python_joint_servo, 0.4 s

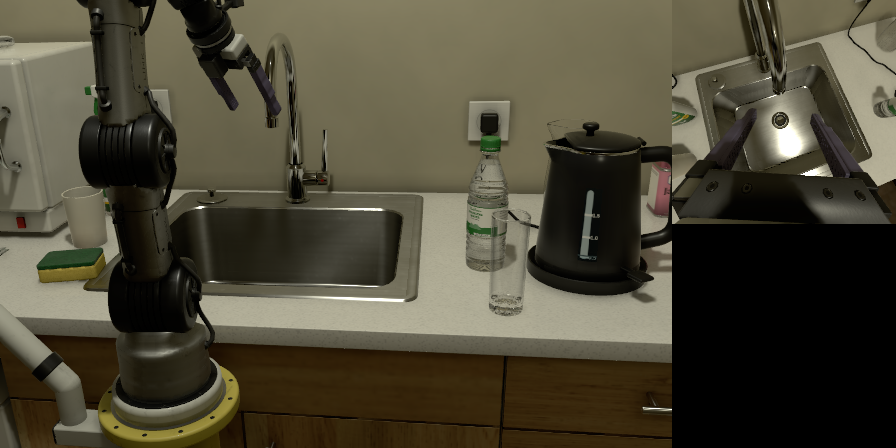R joints -6 -7 8 100 -21 50 -142, 422 -23 429, 53 -22 -82, -40 -92 -1, 80. Camera -703 -328 642, 93 14 -35, 14 -99 -3
arm.servo_j([-0.098, -0.129, 0.137, 1.742, -0.358, 0.874, -2.471])
arm.gripper.move(0.080)

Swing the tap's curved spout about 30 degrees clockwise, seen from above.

arm.servo_j([-0.116, -0.136, 0.168, 1.779, -0.416, 0.768, -2.452])
